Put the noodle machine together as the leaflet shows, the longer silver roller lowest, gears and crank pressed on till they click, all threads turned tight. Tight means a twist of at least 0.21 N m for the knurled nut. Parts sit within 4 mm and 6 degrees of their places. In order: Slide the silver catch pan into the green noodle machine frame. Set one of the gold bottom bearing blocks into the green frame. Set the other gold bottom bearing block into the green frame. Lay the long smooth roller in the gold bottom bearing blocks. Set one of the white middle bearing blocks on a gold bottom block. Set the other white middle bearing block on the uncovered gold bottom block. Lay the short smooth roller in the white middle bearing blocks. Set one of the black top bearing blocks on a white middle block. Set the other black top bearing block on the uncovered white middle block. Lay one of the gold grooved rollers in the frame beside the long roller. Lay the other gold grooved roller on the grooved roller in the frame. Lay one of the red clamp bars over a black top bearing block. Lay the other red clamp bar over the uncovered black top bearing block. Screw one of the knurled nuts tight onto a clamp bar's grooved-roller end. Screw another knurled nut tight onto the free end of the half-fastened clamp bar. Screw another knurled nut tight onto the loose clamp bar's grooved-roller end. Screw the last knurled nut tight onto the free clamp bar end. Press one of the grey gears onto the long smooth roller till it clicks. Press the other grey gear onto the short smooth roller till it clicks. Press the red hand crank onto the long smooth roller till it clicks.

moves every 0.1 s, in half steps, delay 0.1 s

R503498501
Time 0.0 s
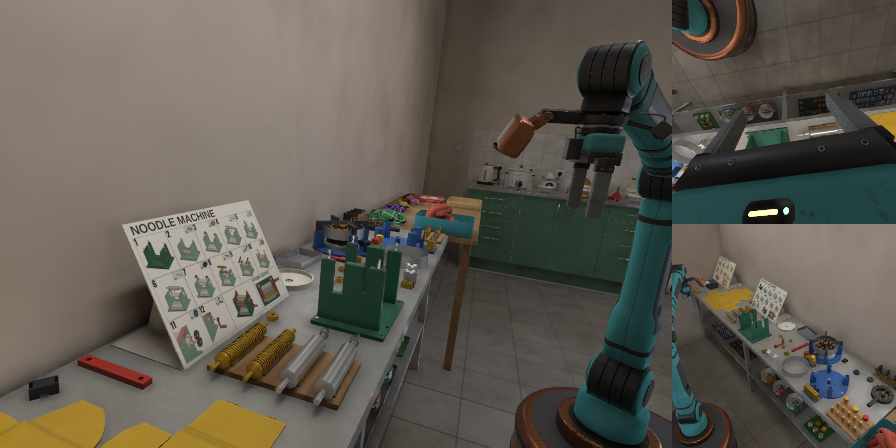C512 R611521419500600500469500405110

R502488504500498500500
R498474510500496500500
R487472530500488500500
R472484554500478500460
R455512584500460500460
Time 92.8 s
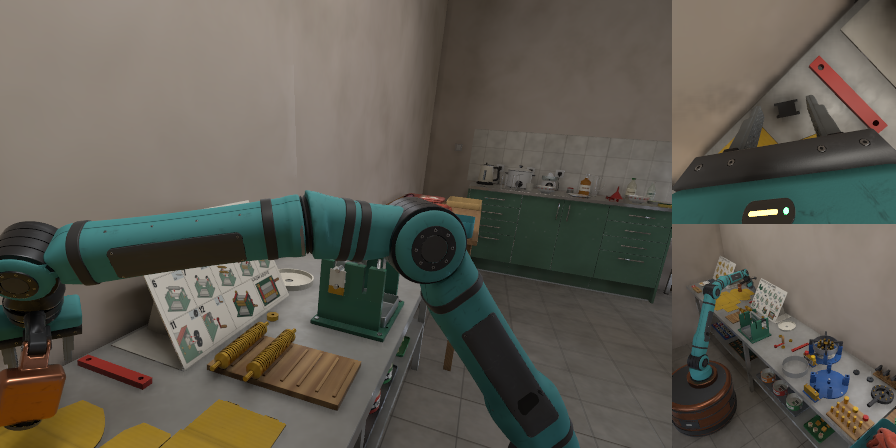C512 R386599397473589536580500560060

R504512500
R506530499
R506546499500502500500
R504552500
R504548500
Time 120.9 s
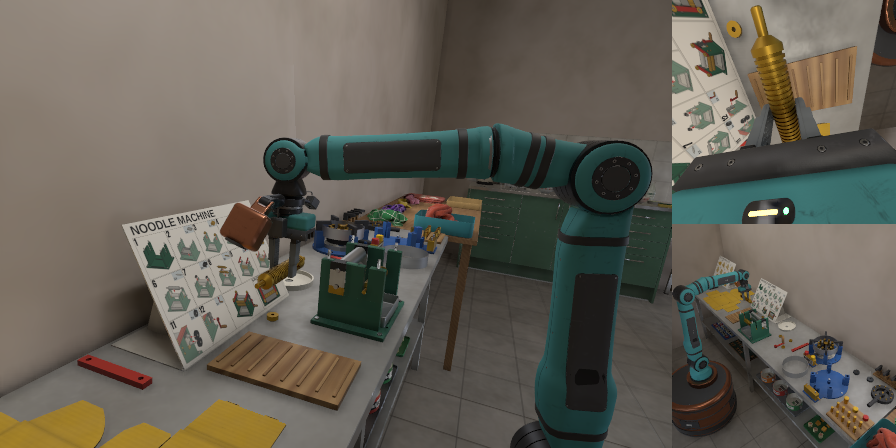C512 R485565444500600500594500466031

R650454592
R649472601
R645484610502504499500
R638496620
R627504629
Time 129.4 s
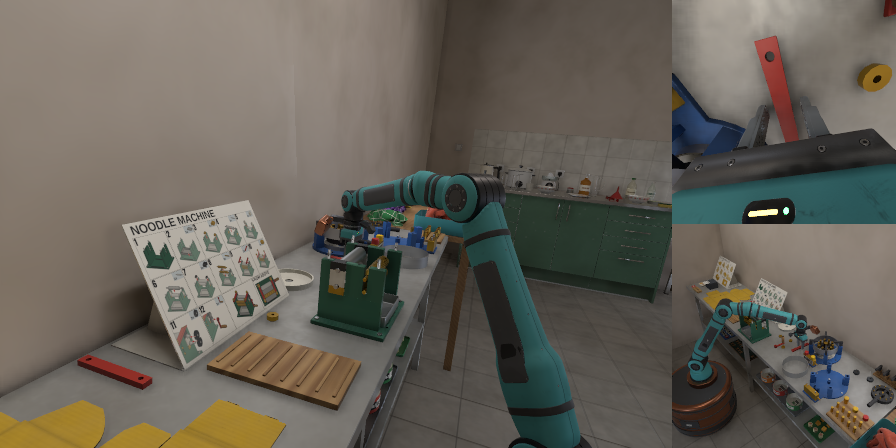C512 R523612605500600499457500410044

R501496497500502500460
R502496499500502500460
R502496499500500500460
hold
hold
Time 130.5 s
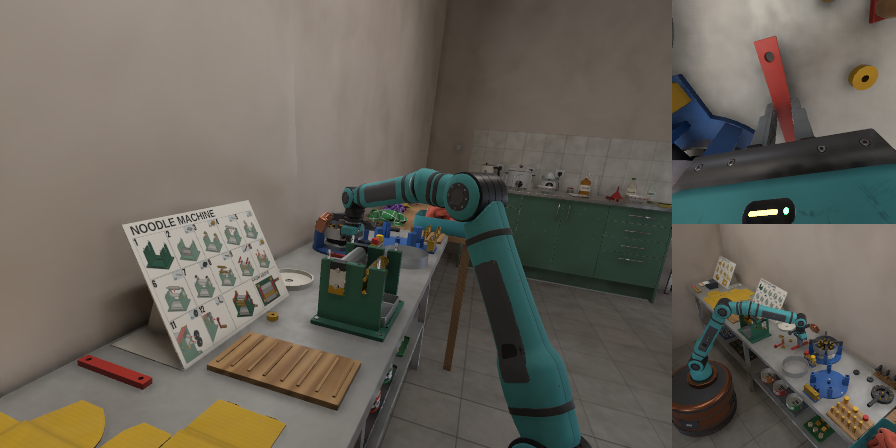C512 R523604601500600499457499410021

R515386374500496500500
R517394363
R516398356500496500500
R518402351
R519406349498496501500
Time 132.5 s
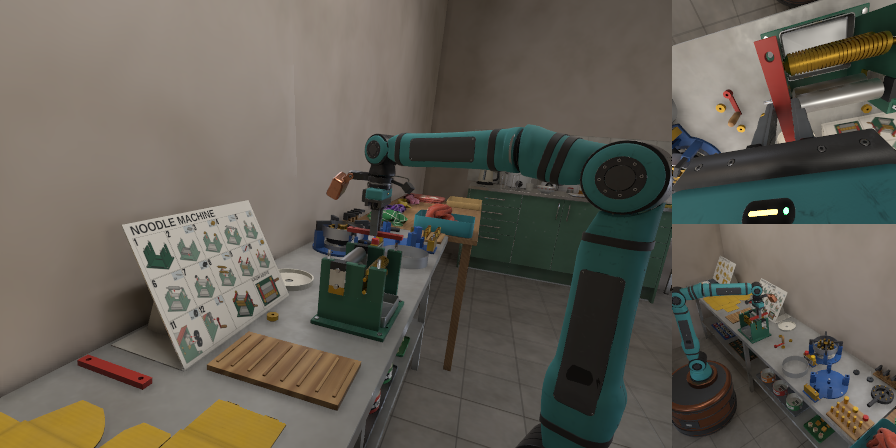C512 R534562518500600499463499407021

R503506497
R503516497
R503524497
R502524499
R502522499
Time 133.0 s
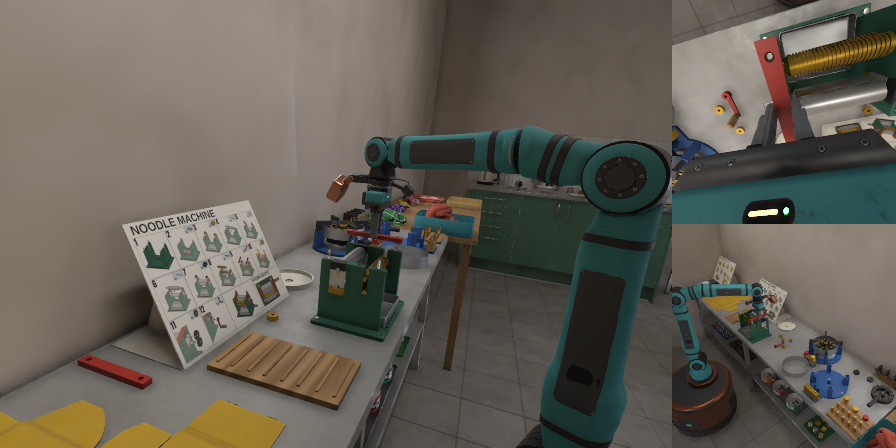C512 R534565518500600499463499407021

R501520497
R501518497
R501516497
hold
hold
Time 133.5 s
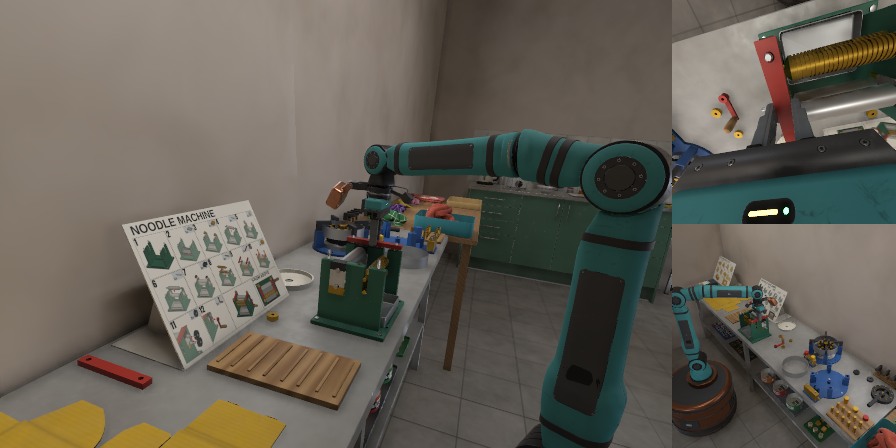C512 R534569518500600499463499407021

hold
hold
R501498497502500499511
hold
hold
hold
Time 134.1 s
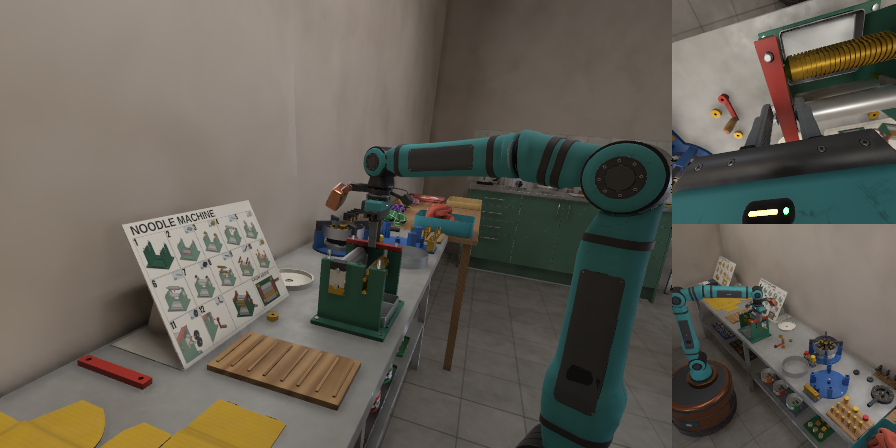C512 R534570518500600500463500407032

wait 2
R502476499
R503448497
R506406489
R512372477500500500512
R522354451
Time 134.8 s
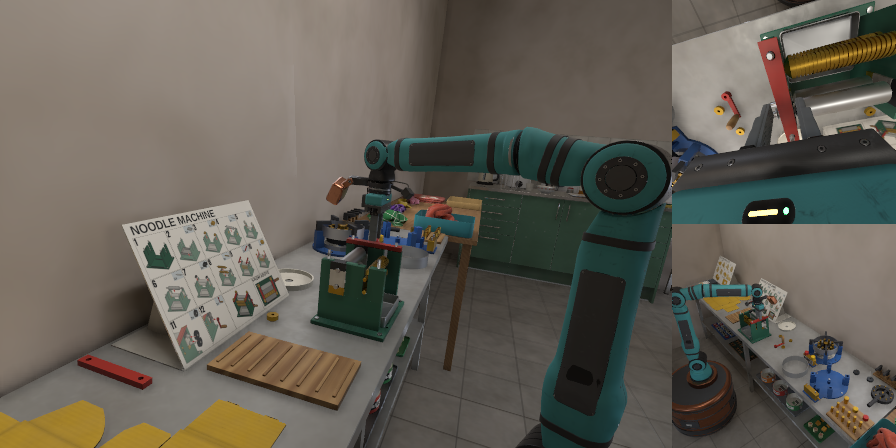C512 R534561517500600500463500407032

R530354425
R533368395
R532384371
R521404354
R508420343
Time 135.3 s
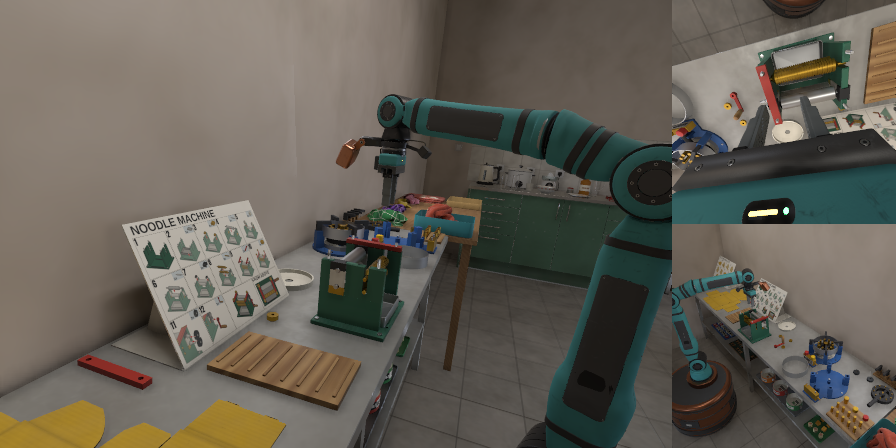C512 R540533499500600500463500407044

R485438337
R463454337
R437468342
R418478348
R400488357
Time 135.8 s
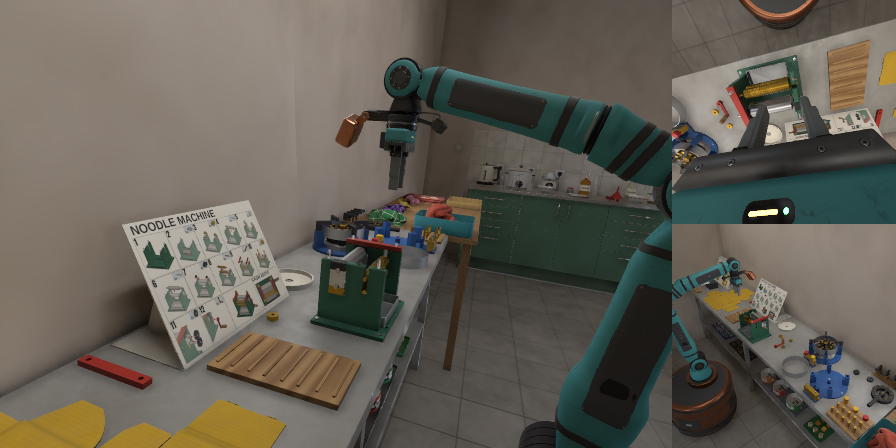C512 R534522466500600501463501407044

R386496365
R375504375501500502500
R364510384505502502500
R357516394511502504500
R351524403514504507500
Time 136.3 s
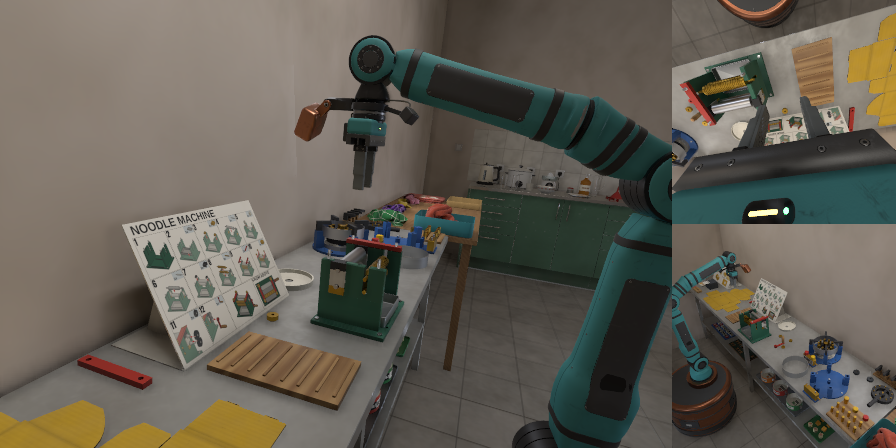C512 R510522440500600503463503407044

R347532414515502509500
R344538422516502510500
R340546432517502512500
R338554439516502517500
R336562449515502519500
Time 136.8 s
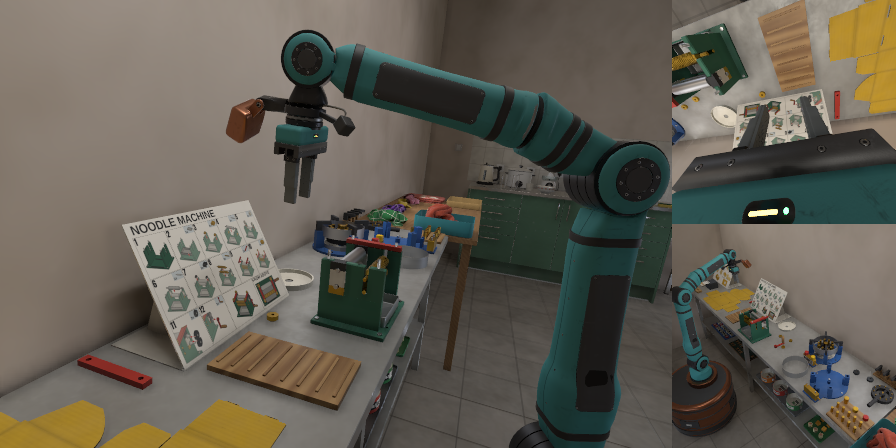C512 R478529424494599514461511409044

R338568457514500522500
R339576465513498525500
R341586469510496526500
R346594476508496527500
R352604479504494529500
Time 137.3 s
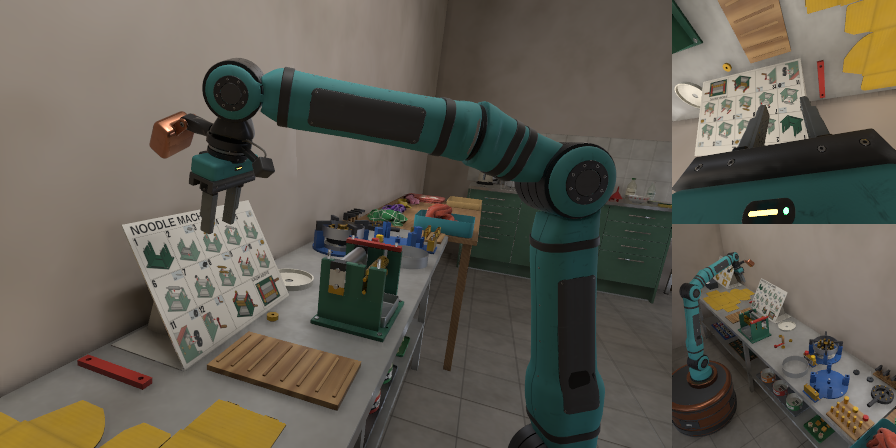C512 R446543415479595523459513410044

R361614484502494528500
R371626486500492529500
R388638490496492526500
R402648492496492524500
R426652496495492522500
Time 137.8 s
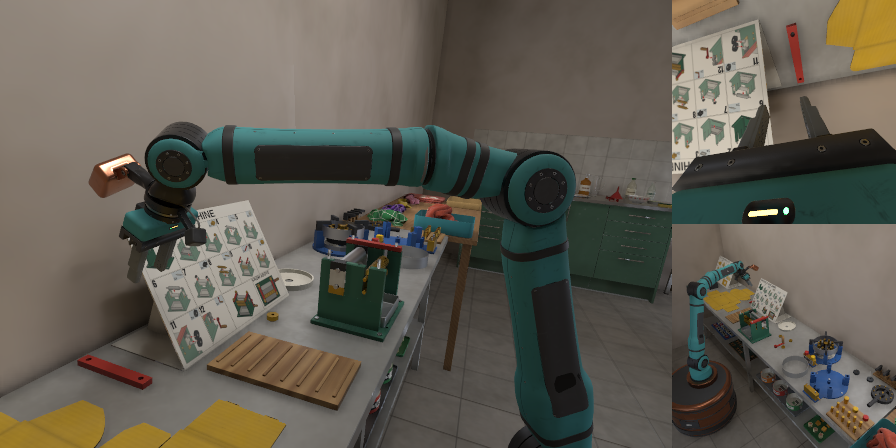C512 R419568411462589523462507408044

R446650498495494518500
R469626499495496513500
R485596500
R494560501
R500534500499498503500
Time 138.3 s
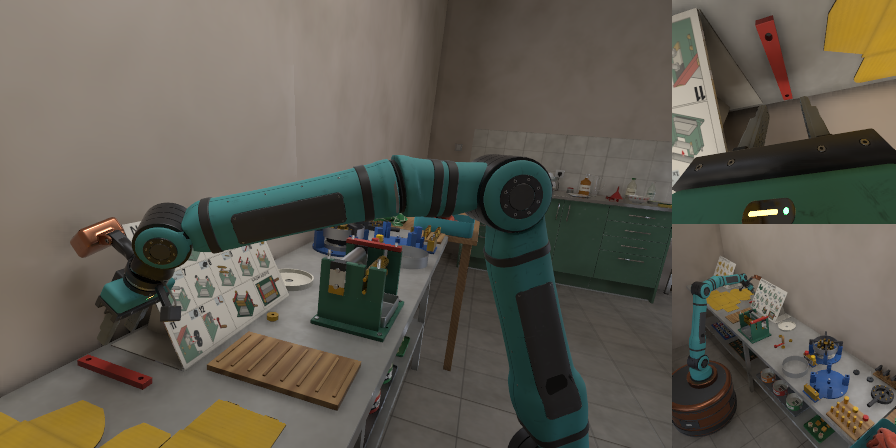C512 R409594410452586519464500407044

R501518502
hold
hold
hold
hold
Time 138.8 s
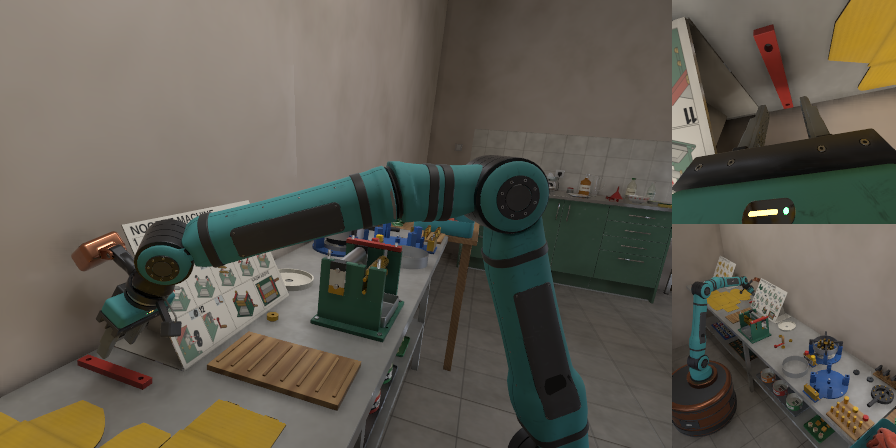C512 R409598411452586518465500406044

hold
hold
hold
R503496503
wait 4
R503514503
R503532503
R503550503
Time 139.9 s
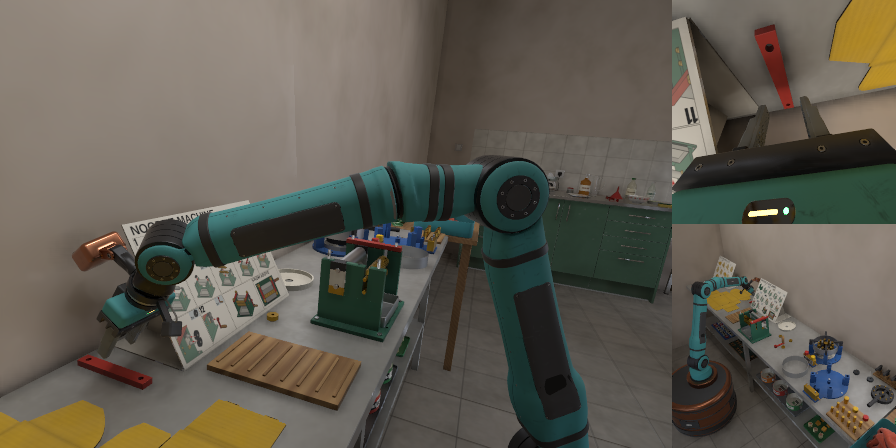C512 R409599411452586518465500406044

R503556501
R503550501
R503540501
R503524501
hold
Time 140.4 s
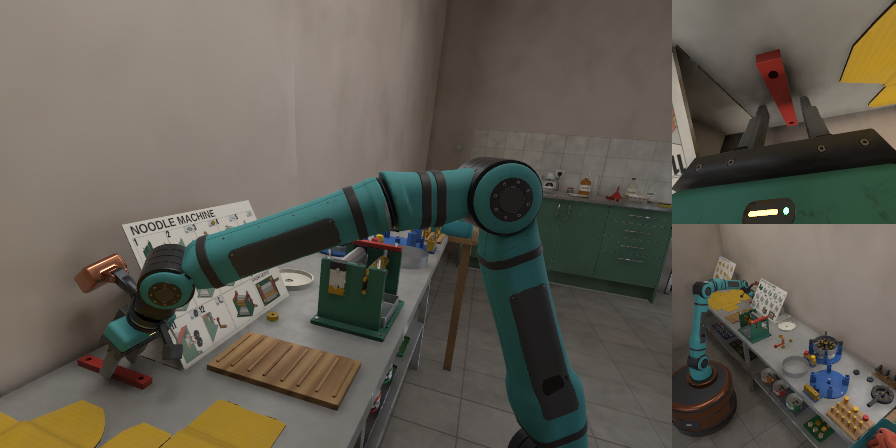C512 R409610411452586518465500406044

hold
R503498501500500500460
R503496501500500500460
R503496501500500500460
R503496501500500500478
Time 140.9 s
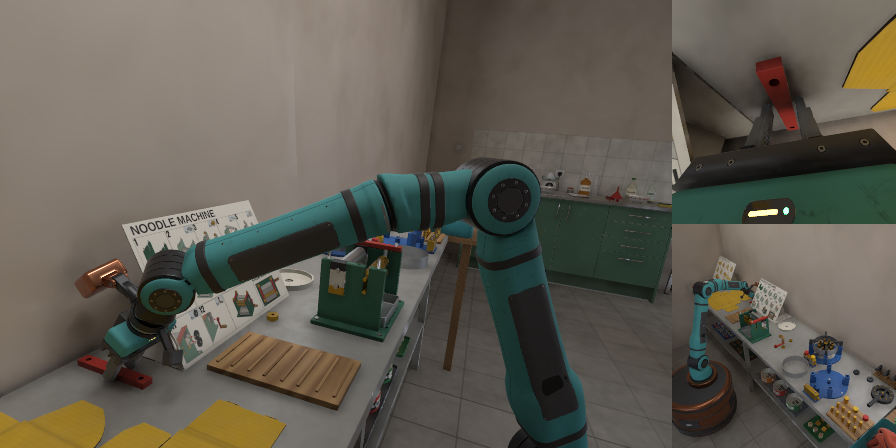C512 R409611411452586518465500406021

hold
hold
R503482492
R508464479
R520432458500502500500
R536404444
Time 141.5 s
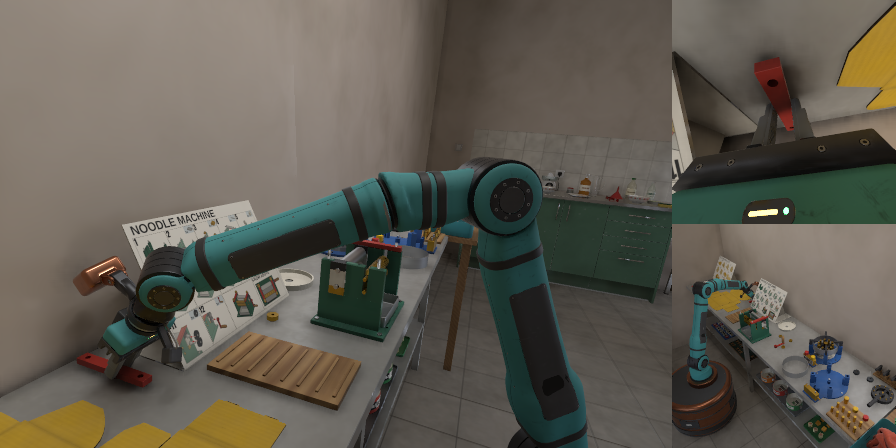C512 R410607408452586518465500406021

R560380444499502498500
R582370458499502498500
R605372485501504497500
R620382513501504497500
R630398540
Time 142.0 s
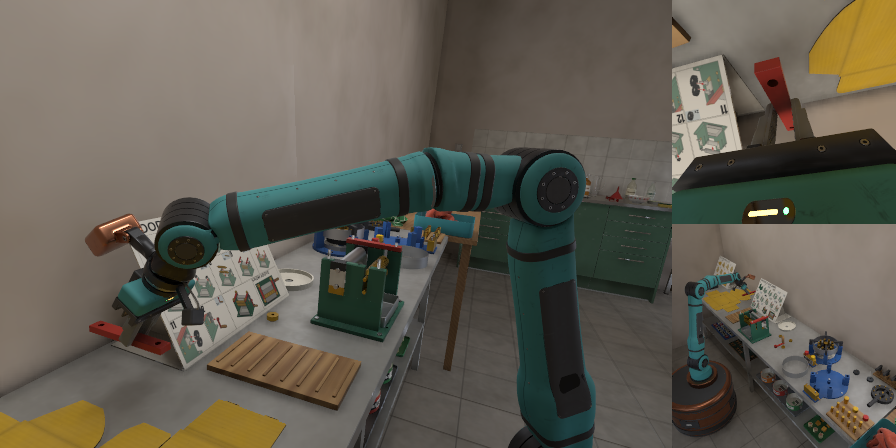C512 R427582401453586520463501407021

R636410561498502496500
R637424578498502496500
R635434590
R634446597499502498500
R632452602
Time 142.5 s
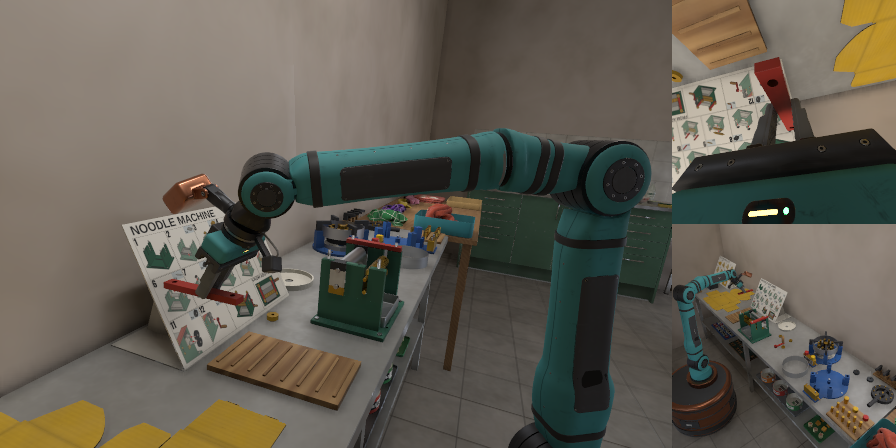C512 R454567417455587519462501408021

R632458607500502500500
R631460610
R630464612
R630466612501500502500
R630470612
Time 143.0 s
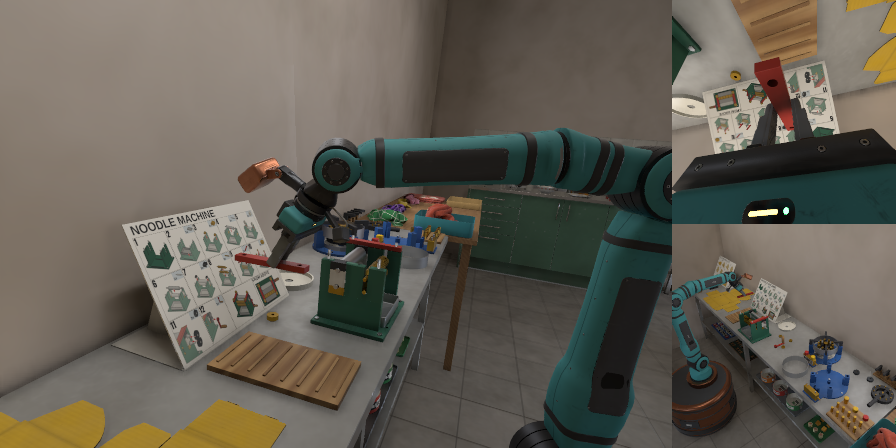C512 R481559439455587519461500408021

R630472612501498502500
R630478612501498502500
R628484613502498504500
R625494610
R616504601503498503500
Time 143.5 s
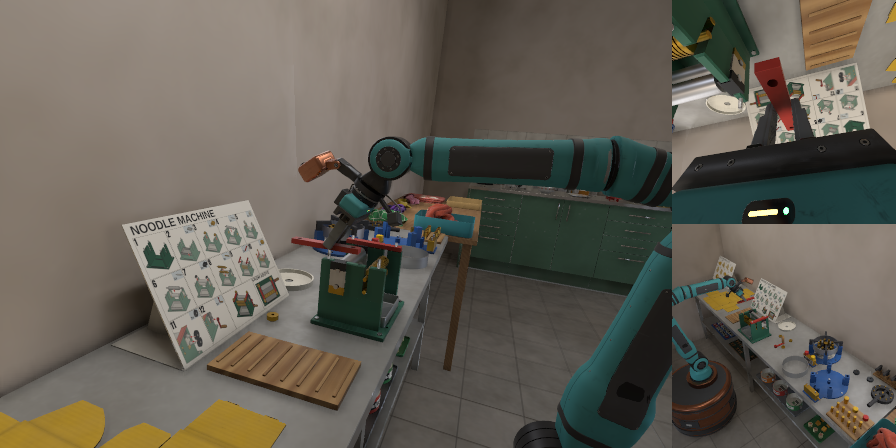C512 R507556463452586518463499407021

R590516578
R562526555
R534526531
R516522515
hold
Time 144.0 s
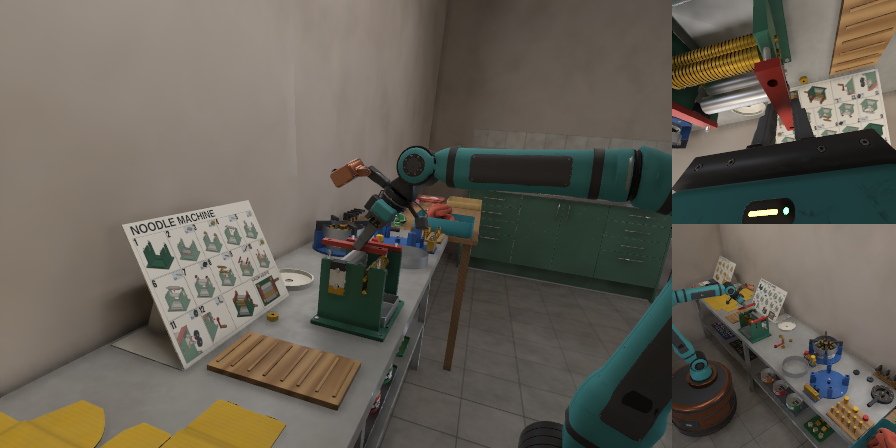C512 R519560474452586519464500407021

hold
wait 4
R504498498
hold
hold
R502508499
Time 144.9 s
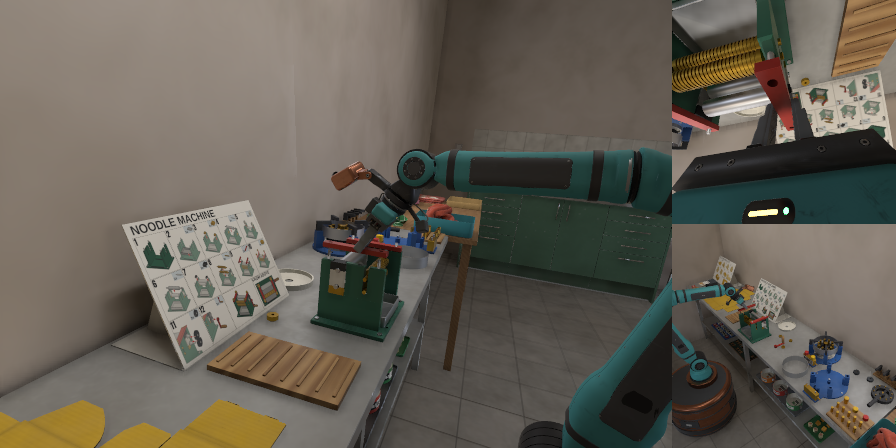C512 R519561474452586519463500407021

R500516500
R501524497
R502522499
R502522499
R502520499
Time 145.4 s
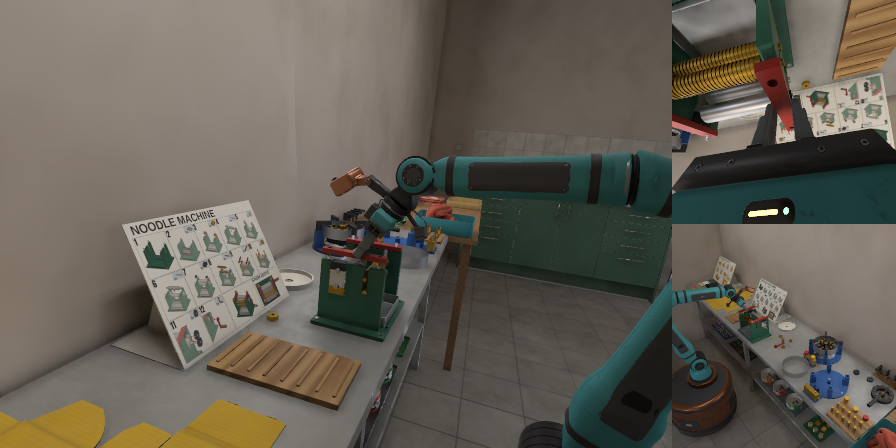C512 R519566474452586519463500407021

R502518499
R502516499
hold
hold
hold
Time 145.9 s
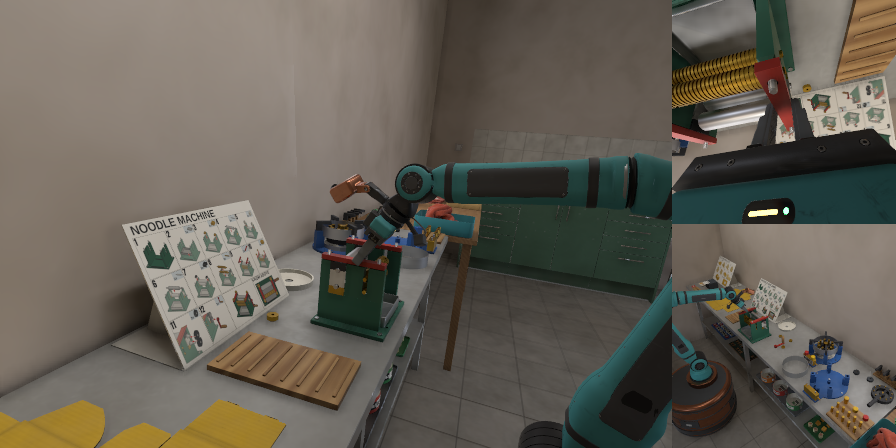C512 R519569474452586519463500407021

hold
R502500499500500500511
hold
hold
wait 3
R502476499
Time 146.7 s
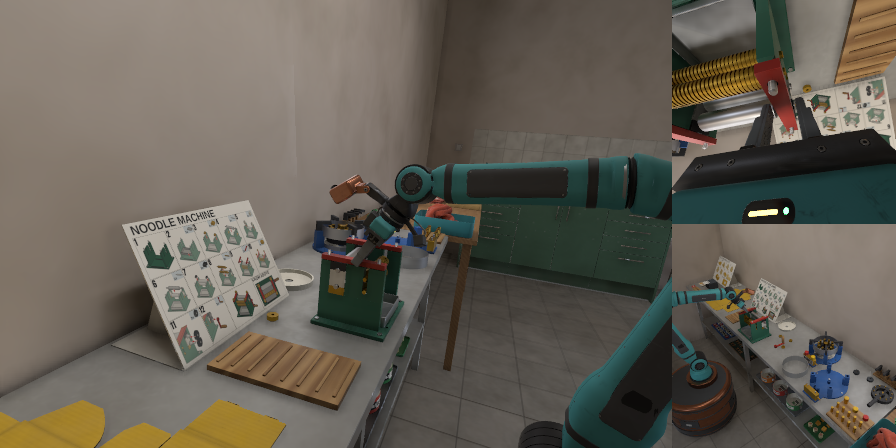C512 R519569474452586519464500407032

R503452501
R501430517501498497500
R499420540504492494518
R493430582509484485500
R489442621512474479500
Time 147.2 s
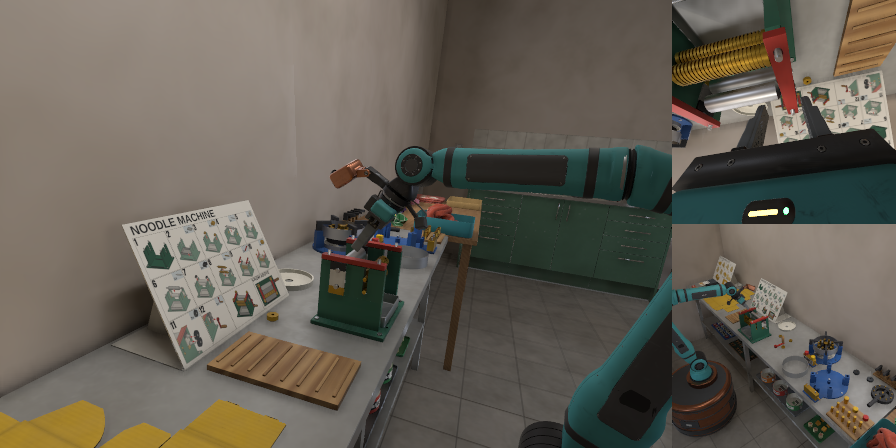C512 R519557480454587519467503406050

R487462651514466472500
R488478666514458467500
R488494672513452466500
R489504674512448464500
R490522671509444463500
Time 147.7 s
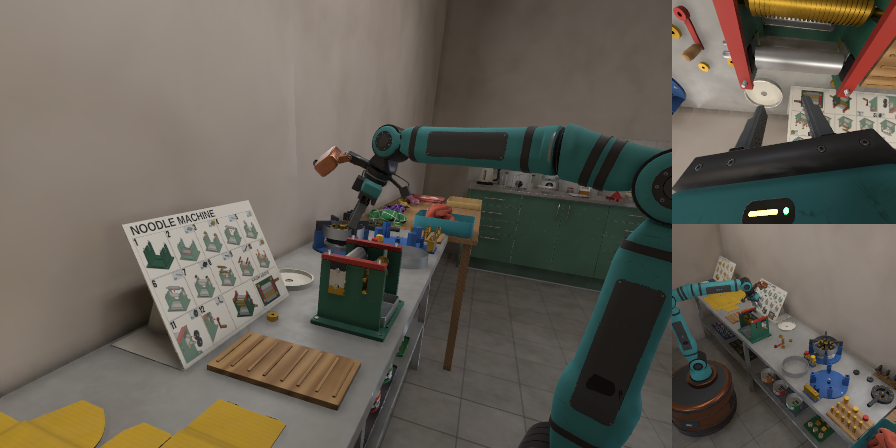C512 R515553512469594515499516401050

R489538665505442463500
R491566654501442464500
R492590638498442466500
R495618614495444469500
R497638589493448475500
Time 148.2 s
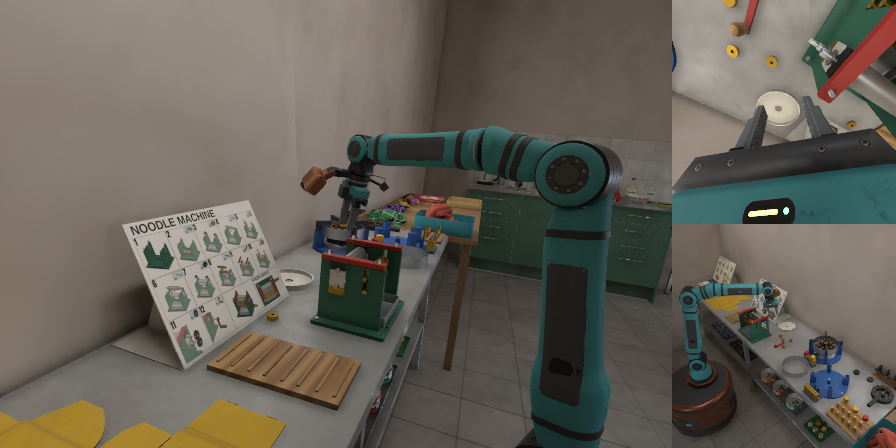C512 R513567544489599507543511410050

R500648562493454479500
R502646539493462484500
R502622519492472488500
R501590506494482492500
R500556500
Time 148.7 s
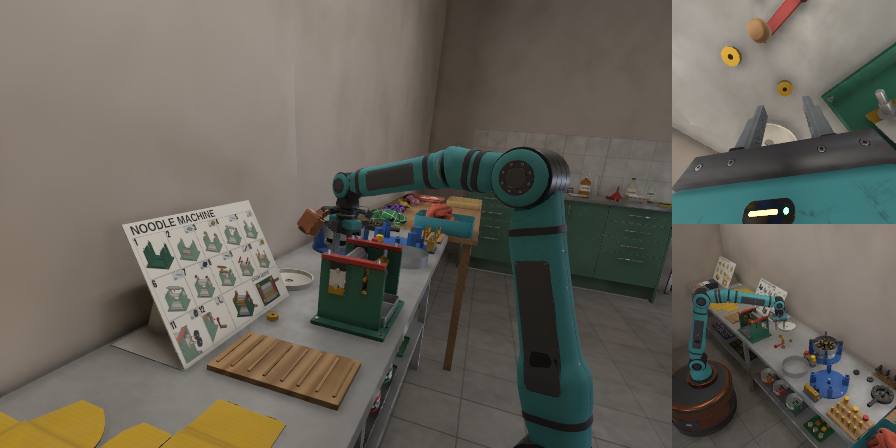C512 R513595553499600500565500424050

R501532497
hold
hold
hold
hold
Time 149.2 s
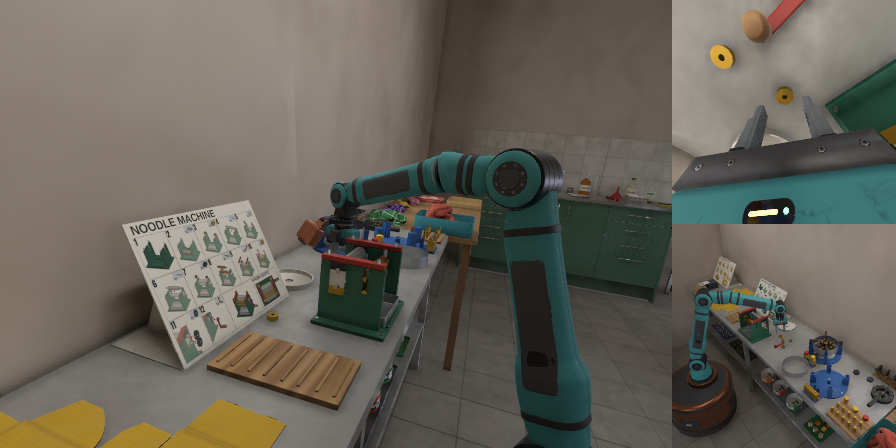C512 R513599553500600499566500425050

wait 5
R499514494
R499530492
R499548492
R500554496
R501550497
R503540497
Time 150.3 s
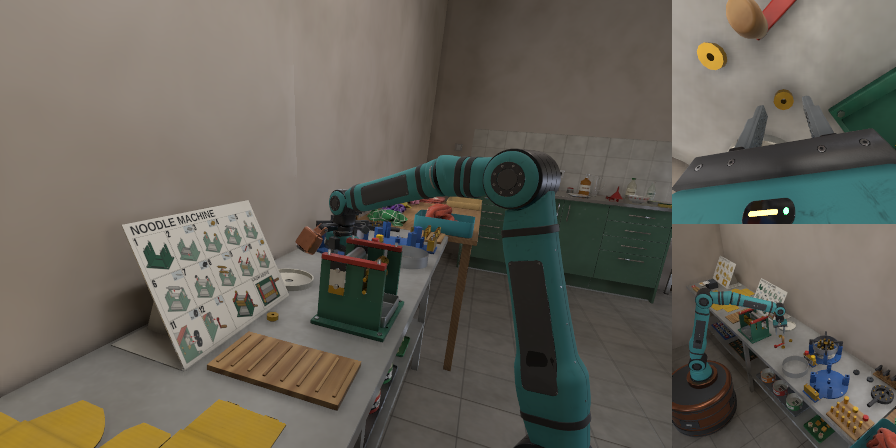C512 R512607552500600499566499425050

R501522497
hold
hold
R501498497501500502460
R502498499500500500460
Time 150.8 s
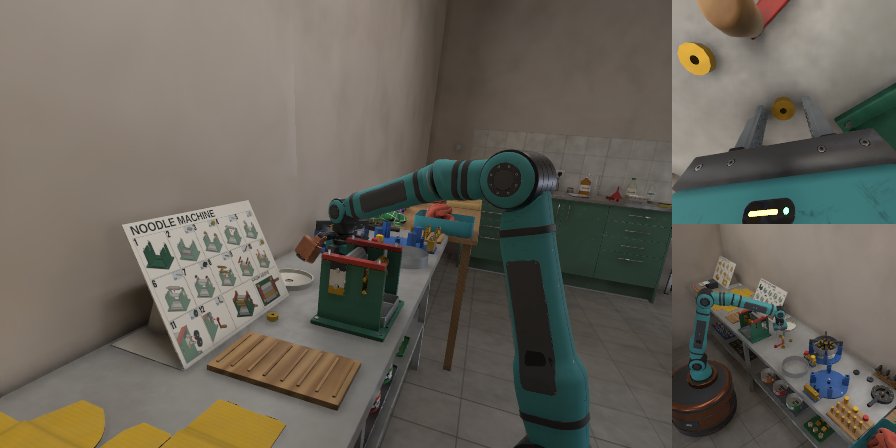C512 R512612552500600500566500425048

R502496499500500500462
hold
R501496497
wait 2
R501474497502498499500
R501446497502494499500
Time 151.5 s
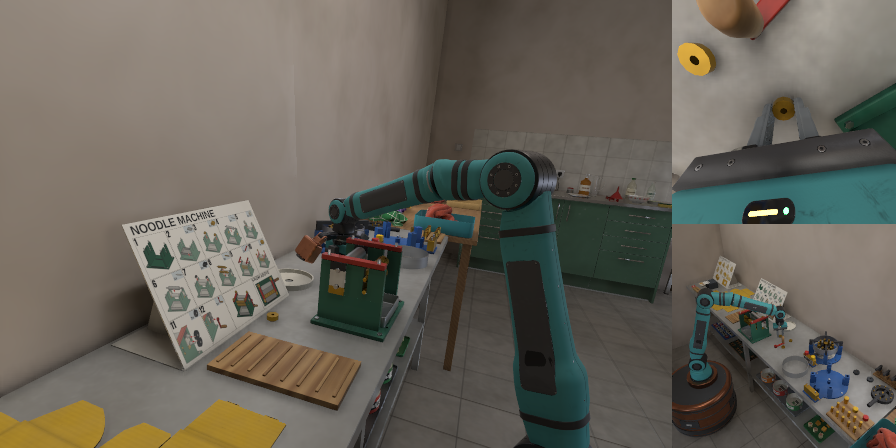C512 R512612552500600499566499425028

R503402492501480502500
R505366487501466502500
R506338475500450500500
R508328464500440500500
R512330444500430500500
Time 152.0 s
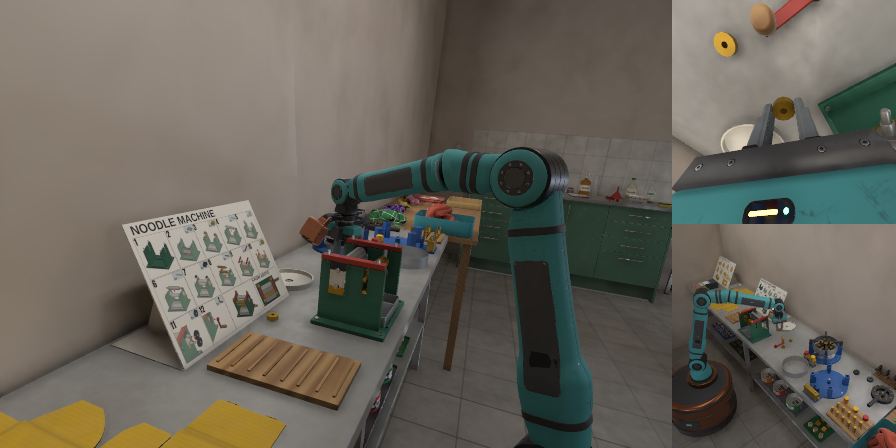C512 R513589550500600500580500441028

R517338426500424500500
R524352403500420500500
R528370382499416498500
R531396361499414498500
R535420346499412498500
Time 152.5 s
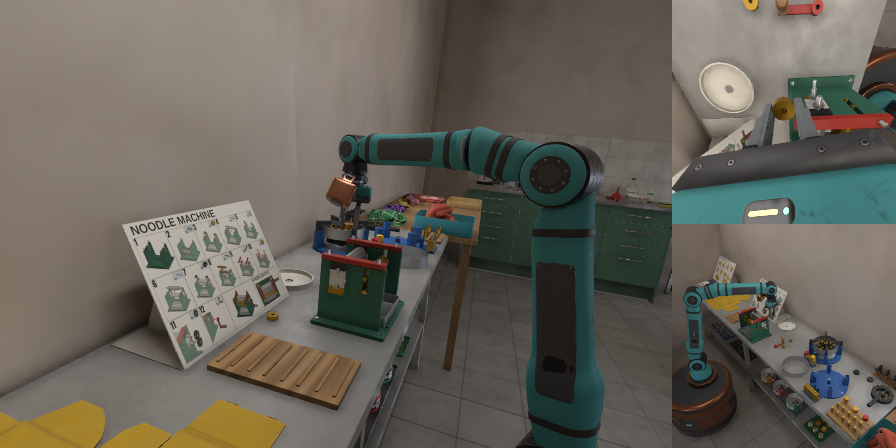C512 R517558532500600500600500492028

R538446333500414500500
R540464326500416500500
R541480323500420500500
R541490323499426498500
R539500329497436499500
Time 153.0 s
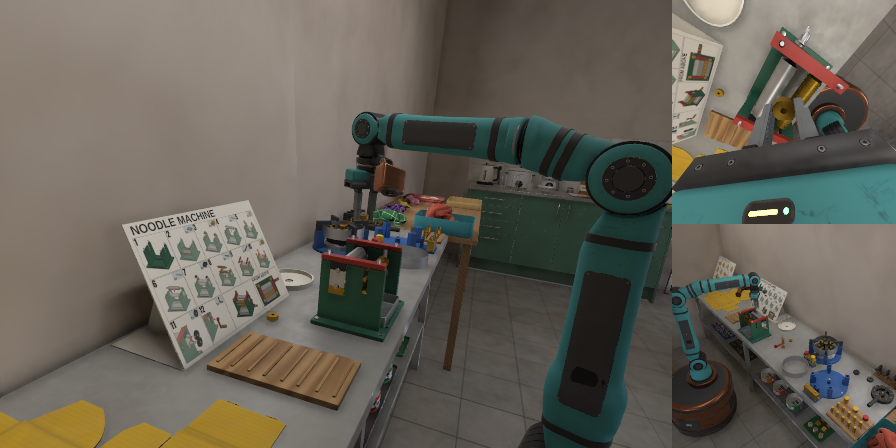C512 R525549498500600501586500551028

R536508338497446499500
R531516370498460501500
R523524406498474501500
R513524446
R505522473
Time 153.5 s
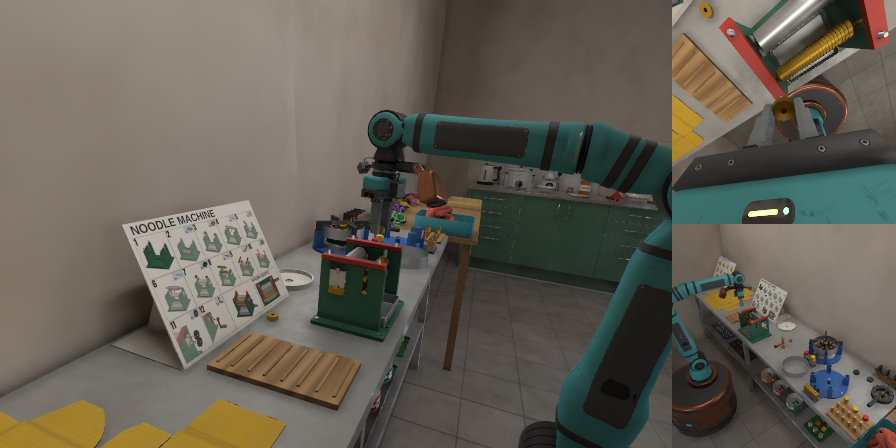C512 R531551471500600501566500576028

hold
R502504495
hold
hold
hold
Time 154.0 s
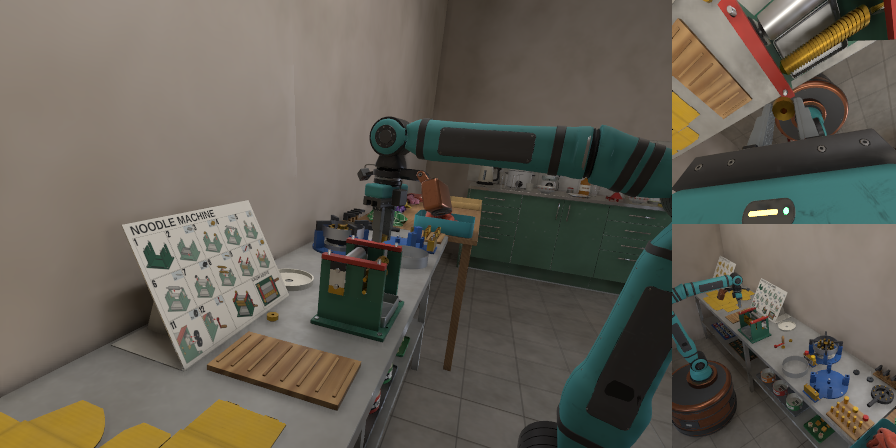C512 R531553469500600500565500576028

hold
hold
R503498501
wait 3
R504518500
R507536501501500497500
R507548501
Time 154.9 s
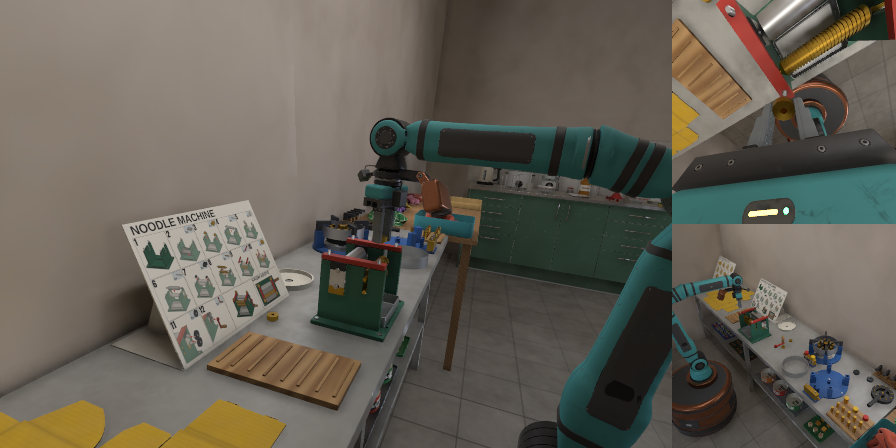C512 R532556469500600500565500576028

R504548500
R504538498
R504530498
R502522499
R502518499
